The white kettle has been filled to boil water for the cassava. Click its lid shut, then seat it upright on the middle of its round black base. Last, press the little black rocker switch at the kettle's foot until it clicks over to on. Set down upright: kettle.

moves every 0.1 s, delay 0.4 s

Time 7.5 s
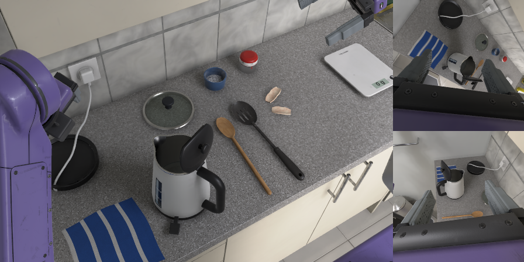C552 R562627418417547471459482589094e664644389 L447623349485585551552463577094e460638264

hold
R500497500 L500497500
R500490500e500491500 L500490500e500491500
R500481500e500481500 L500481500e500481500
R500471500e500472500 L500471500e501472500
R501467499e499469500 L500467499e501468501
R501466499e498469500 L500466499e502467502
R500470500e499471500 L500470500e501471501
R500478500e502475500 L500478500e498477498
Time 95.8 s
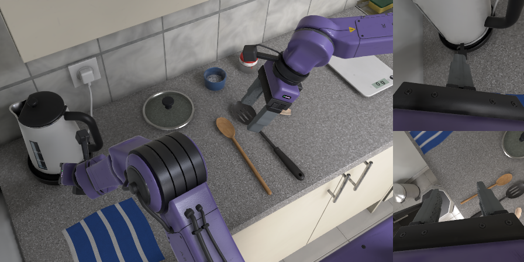C552 R532668392456590496491500600066e639612389 L424719387448570549586546525000e493617323

L499501500
L498503501
hold
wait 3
L494507505
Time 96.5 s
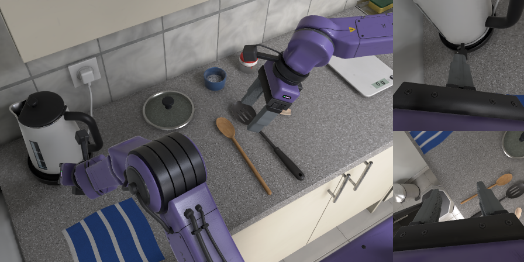C552 R532668391456590496491500600066e639612389 L423719387448570549585546525000e492617323

L488514511
L482523517
L480528519
L484529515
L490527509
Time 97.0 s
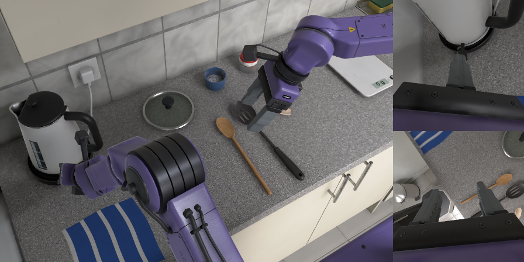C552 R532668392456590496491500600066e639612389 L423720388448570549585546525000e492618324

L496522503500500500500
L500518500
hold
L501507500
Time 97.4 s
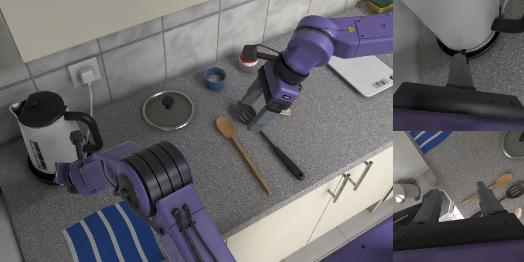C552 R532668392456590496491500600066e639612389 L417728393448571548586546525000e487628327

L500503500
hold
hold
hold
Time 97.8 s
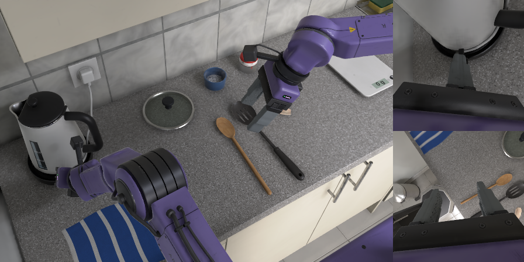C552 R532668391456590496491500600066e639612389 L416734394448571548586546525000e486634328

L502490499
L504479497
L508464492
L514454485500500500514
L521449476
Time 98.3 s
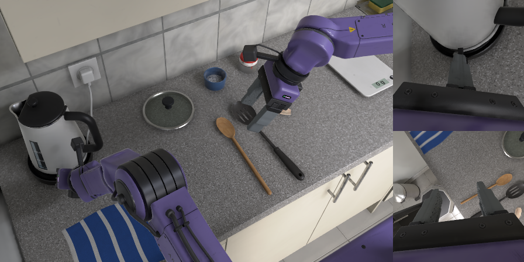C552 R532668391456590496491500600066e639612389 L416735394448571548586546525000e486634328

L527448468500500500538
L529450464
L528454464500500500523
L523463470
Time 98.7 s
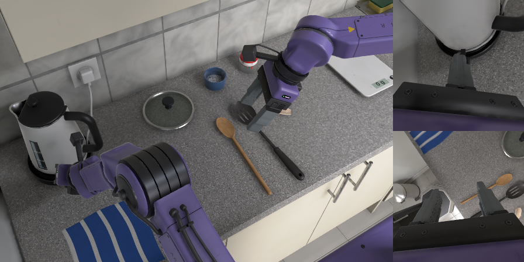C552 R532668392456590496491500600066e639612389 L418726392448571549586546525012e488626326

L517472478
L510484487
L505492494
hold
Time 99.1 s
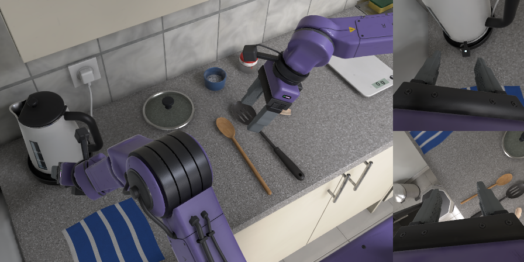C552 R532668391456590496491500600066e639612389 L426710382448570549585546525066e495609317

hold
hold
hold
hold
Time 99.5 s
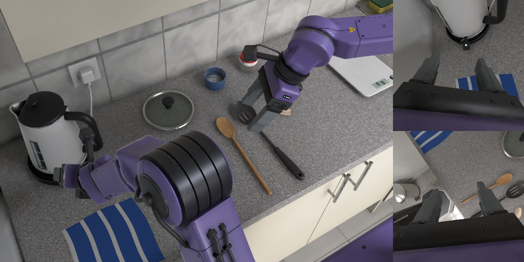C552 R532668391456590496491500600066e639612389 L431703376448570549585546525066e499601311

hold
hold
hold
hold
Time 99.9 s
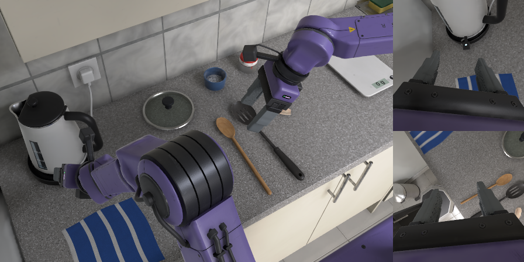C552 R532668392456590496491500600066e639612389 L431703376448570549585546525066e500601311

hold
hold
hold
hold
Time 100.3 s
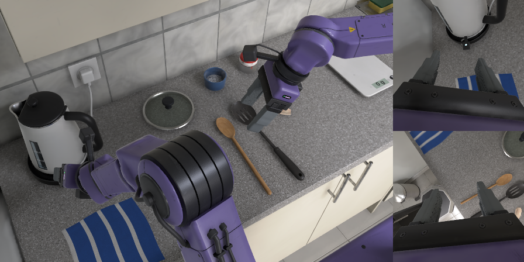C552 R532668392456590496491500600066e639612389 L431703376448570549585546525066e500601311

done
